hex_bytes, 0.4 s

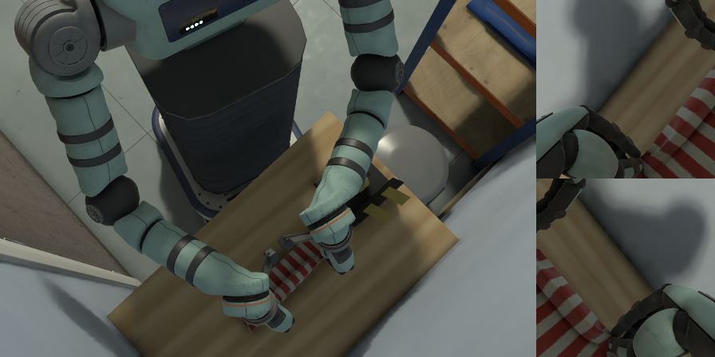R 11 1253 15, -20 96 18, 71 28 -65, 0, tips 14 35 103, 18 47 105, 4 46 104. L 122 1254 120, -17 96 22, -61 -27 74, 0, tips 14 -35 103, 18 -47 105, 4 -44 104. Base. Camera 1335, 0 98 21, 100 0 0

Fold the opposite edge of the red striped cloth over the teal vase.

7F58DB8DA87580D7F9FEF8008008008008008008008008007FF7298E278E7FF802FEA800800800800800800800800800800800800
